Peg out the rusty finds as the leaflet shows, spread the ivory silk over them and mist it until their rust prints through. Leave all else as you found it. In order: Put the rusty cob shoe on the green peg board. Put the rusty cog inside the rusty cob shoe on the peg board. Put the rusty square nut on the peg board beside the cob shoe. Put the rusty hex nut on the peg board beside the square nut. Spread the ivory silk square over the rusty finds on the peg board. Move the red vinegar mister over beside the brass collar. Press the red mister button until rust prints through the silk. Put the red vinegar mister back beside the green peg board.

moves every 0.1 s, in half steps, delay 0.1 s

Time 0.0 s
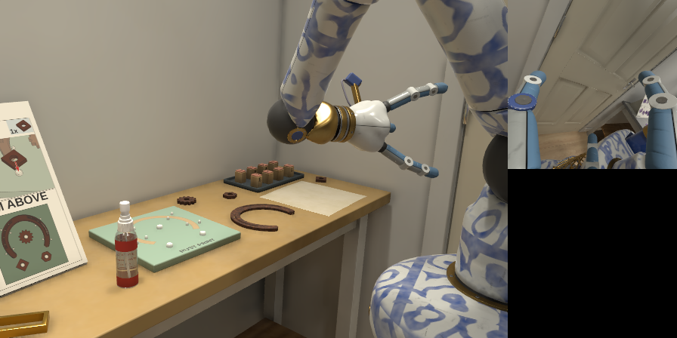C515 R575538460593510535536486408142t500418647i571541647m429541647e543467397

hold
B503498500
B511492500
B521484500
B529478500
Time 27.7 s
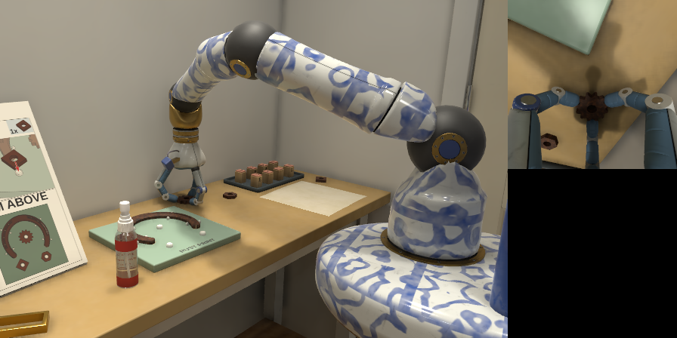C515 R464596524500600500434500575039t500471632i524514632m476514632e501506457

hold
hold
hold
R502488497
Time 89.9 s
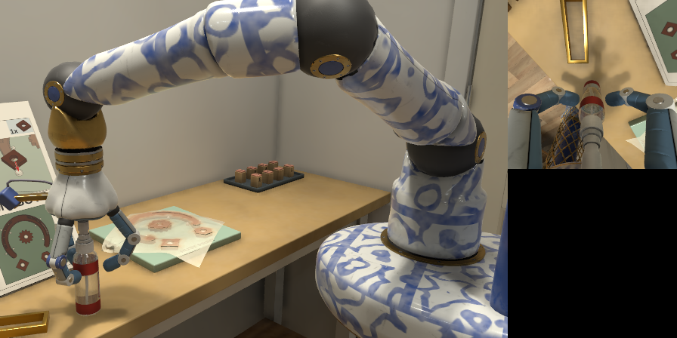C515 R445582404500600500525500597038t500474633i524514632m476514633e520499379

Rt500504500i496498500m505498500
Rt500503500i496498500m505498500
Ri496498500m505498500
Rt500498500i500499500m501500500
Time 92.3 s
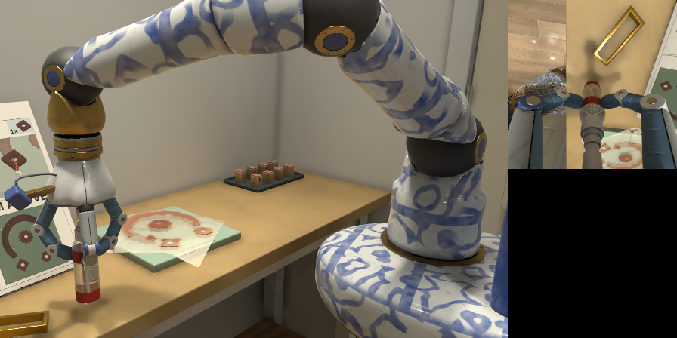C515 R444577404500600500447500585028t500477632i519511632m481510631e521493384

R504498508500468500500
R508498516500476500500
R515498529498474499500
R521498544498468499500e505480516
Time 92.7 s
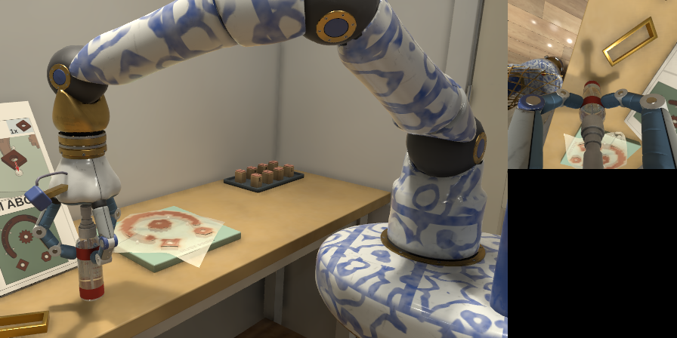C515 R446577408500600500429500570028t500477632i520510632m482511632e521489387

R524496554500466500500
R527498557501468498500
R527504554501472498500
R522510547500478500500
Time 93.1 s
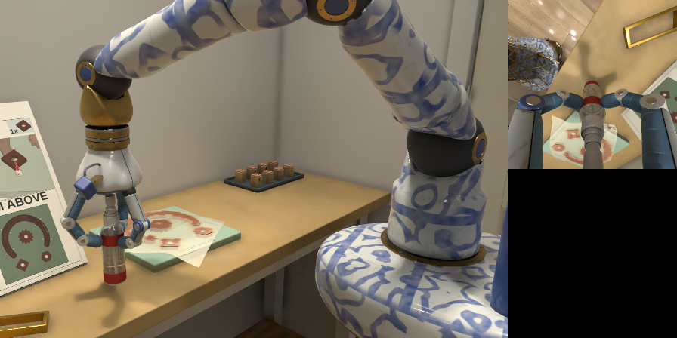C515 R452577420500600500414500551028t500477632i520510632m482511632e522484392

R512514527500488500500
R503514510
R500514500
R501512498
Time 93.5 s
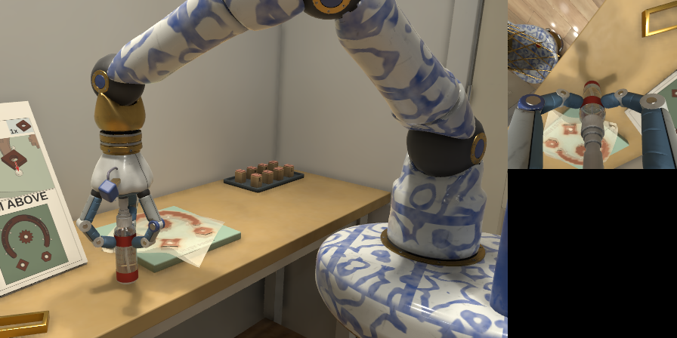C515 R453581424500600500411500546028t500477632i520510632m482511632e521484394

R500508500
R500504500
hold
hold
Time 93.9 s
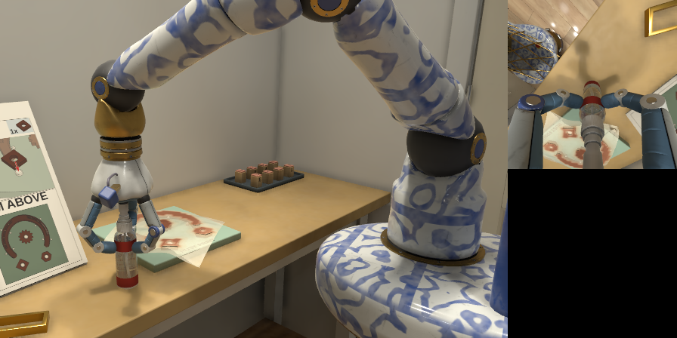C515 R453582424500600500411500546028t500477632i520510632m482511632e520484394

hold
Rt500502499i496499498m503499499
Rt500500501i499500500m501500500
Rt500499500i501500500m499500500
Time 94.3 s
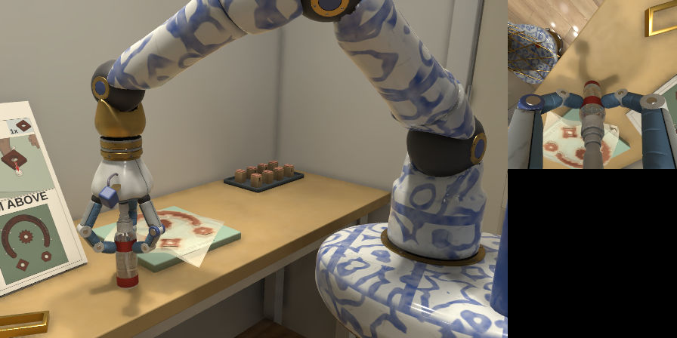C515 R453582424500600500411500546029t500477632i520511632m482511632e521484394

Rt500498500i502500500m499501500
Rt500498499i502501499m498501499
Rt500497500i502502500m498502500
Rt500492501i507505501m492505501
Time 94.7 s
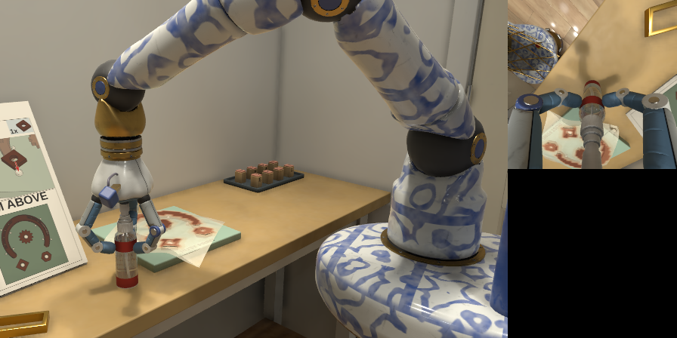C515 R453582424500600500411500546034t500474632i522512632m480512632e521484393

Rt500490505i509506505m490506505
Rm491505505
hold
hold
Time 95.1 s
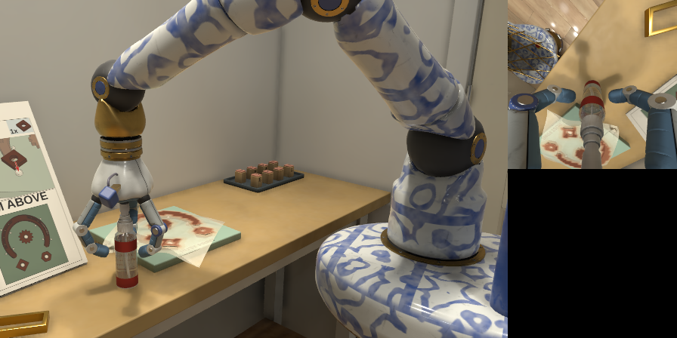C515 R453582424500600500411500546054t500464637i531517636m470518637e521484393

R500500500
hold
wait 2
R500496500
R500490500
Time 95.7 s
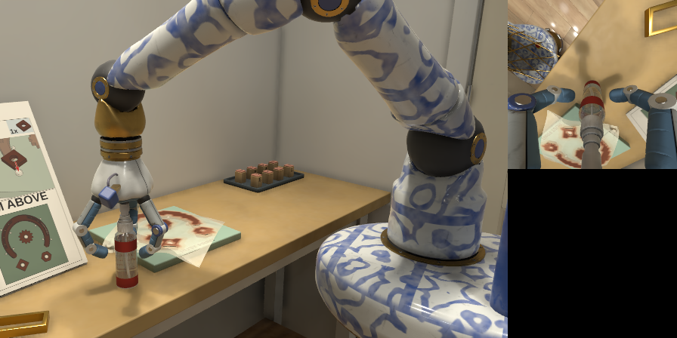C515 R453582424500600500411500546055t500464637i531518637m469518637e521484394

R500482500
R500474500
R500470500e510492497
R500468500e511492496
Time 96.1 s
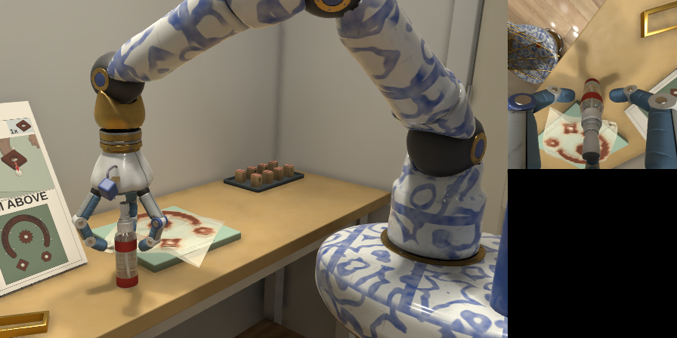C515 R453577424500600500411500546055t500464637i531518637m469518637e522483394

R500468500
R502468501
R500466500
R500466500
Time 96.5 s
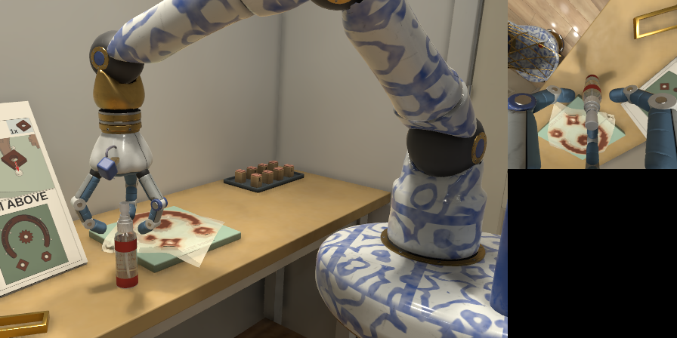C515 R453570424500600500411500546055t500464637i531518637m469518637e525480394

R500468500
R500468500
R500466500
R500466500t500499502i502501503m498501503
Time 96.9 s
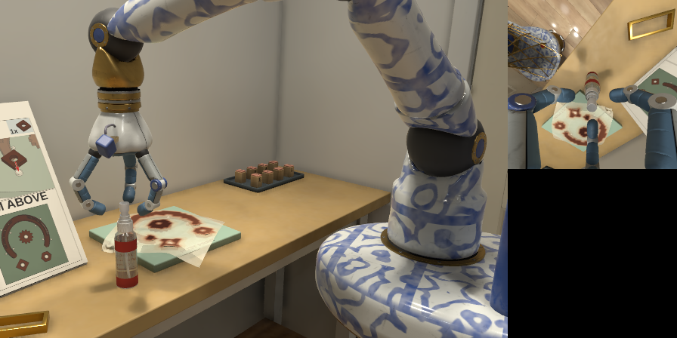C515 R453563424500600500411500546055t500464637i531518637m469518637e527477396

R502468501501500506500t500494508i506504509m493504509
R506468502500500510500t500488509i509506509m490506509e531480499
R510468500498500522500t500485506i513508506m487507505
R511468499498500532500t500485502i515508502m486508502
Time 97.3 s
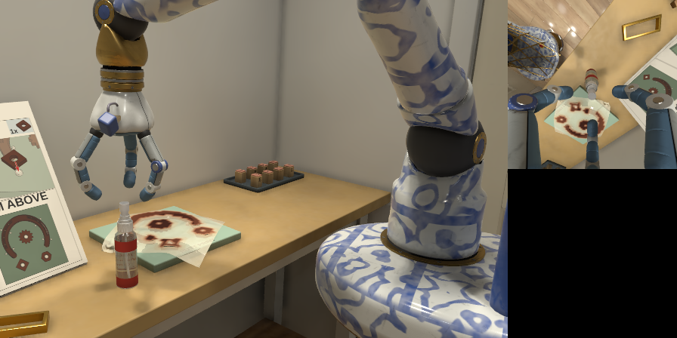C515 R454556424494600500411495546074t500455645i539523645m460523646e534472396

R514466501499500534500t500482501i516509501m484509501
R516468502500500536500t500481500i516509500m484509500
R516470502499500537500t500483501i516509500m484509500
R517470501497498536500t500485500i515509499m485508499
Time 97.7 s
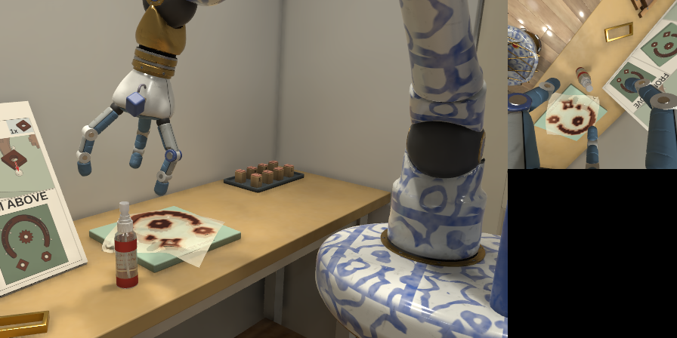C515 R456549424467594499416472546119t500432647i558533647m442534647e553461404

R517472501497498536500t500491501e580464557
R516476499497500536500t500494500i505503500m495503500e571476548
R511486499499500530500t500495499e553486533
R507496498500500523500t500498499e533492523
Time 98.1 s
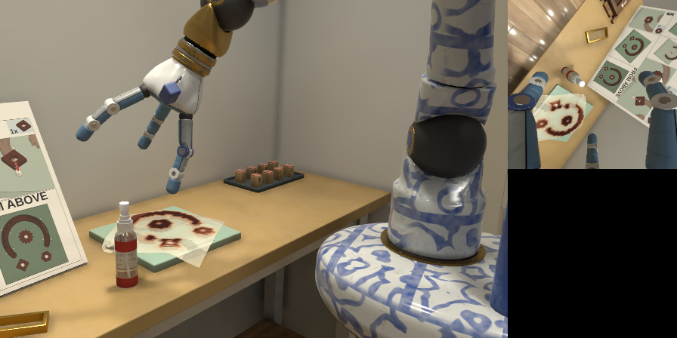C515 R459543424443582496426451547142t500419647i571541646m428541646e568455415

R503500500500500513500
hold
hold
hold
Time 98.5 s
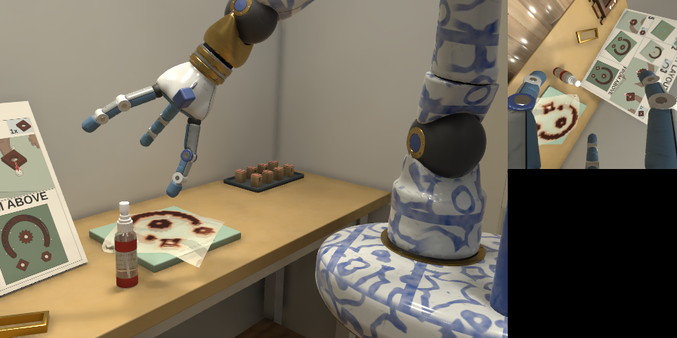C515 R460543424437577496430446547142t500418647i571541647m429541647e569454417

hold
hold
hold
hold
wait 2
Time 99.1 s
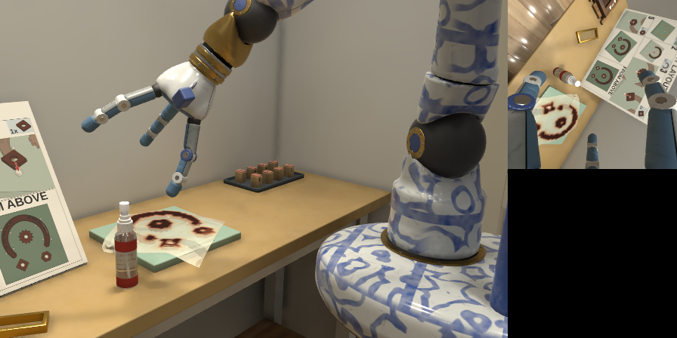C515 R460543424437578496430446547142t500418647i571541647m429541647e569454416

hold
hold
hold
hold
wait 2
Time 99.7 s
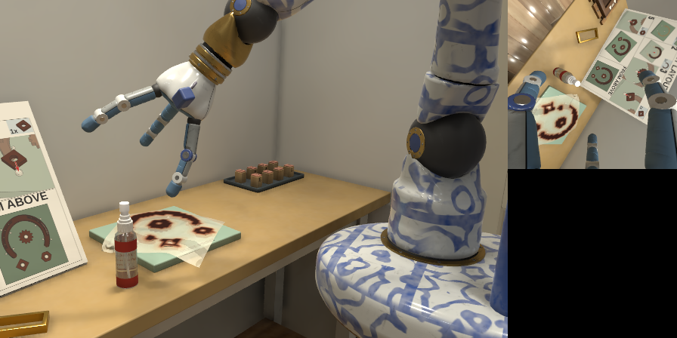C515 R460543424437578496430446547142t500418647i571541647m429541647e569454416

hold
hold
hold
hold
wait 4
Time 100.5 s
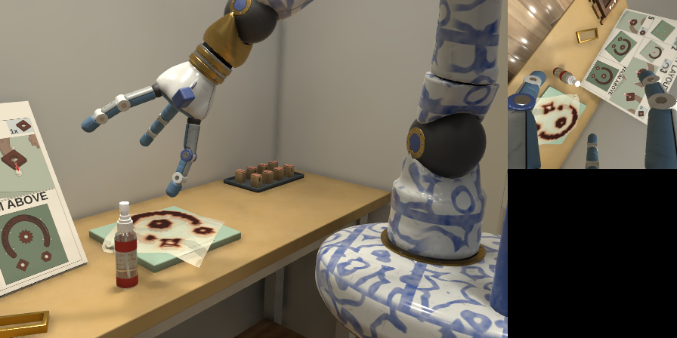C515 R460543424437578496430446547142t500418647i571541647m429541647e569454416

hold
hold
hold
hold
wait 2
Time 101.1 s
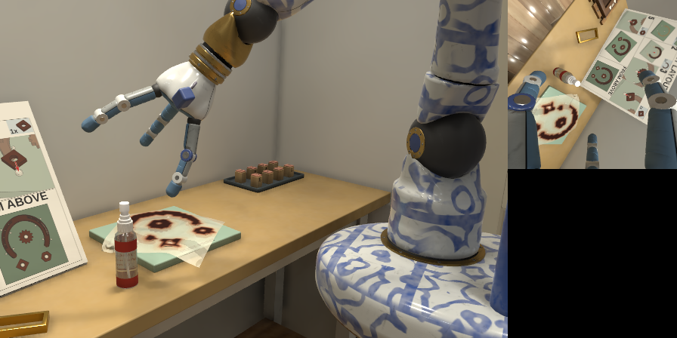C515 R460543424437578496430446547142t500418647i571541647m429541647e569454416

hold
hold
hold
hold
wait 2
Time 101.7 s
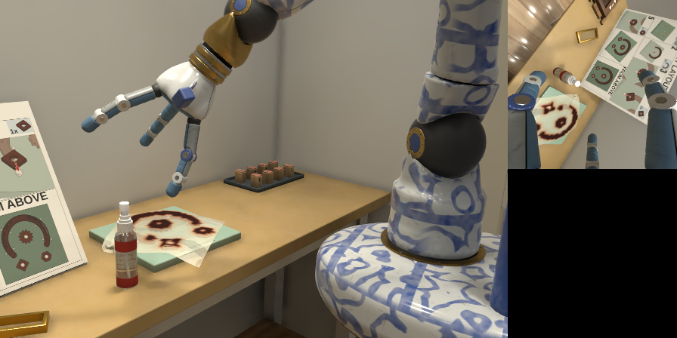C515 R460543424437578496430446547142t500418647i571541647m429541647e569454416

hold
hold
hold
hold
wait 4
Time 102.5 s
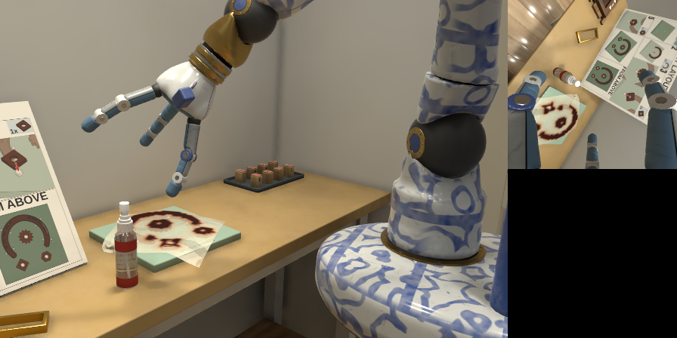C515 R460543424437578496430446547142t500418647i571541647m429541647e569454416

hold
hold
hold
hold
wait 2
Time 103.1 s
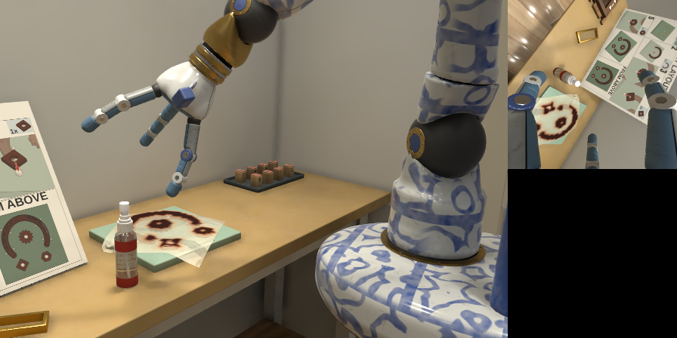C515 R460543424437578496430446547142t500418647i571541647m429541647e569454416

hold
hold
hold
hold
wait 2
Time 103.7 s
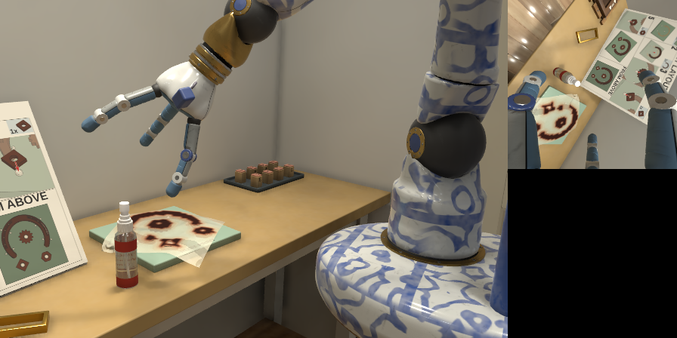C515 R460543424437578496430446547142t500418647i571541647m429541647e569454416

done
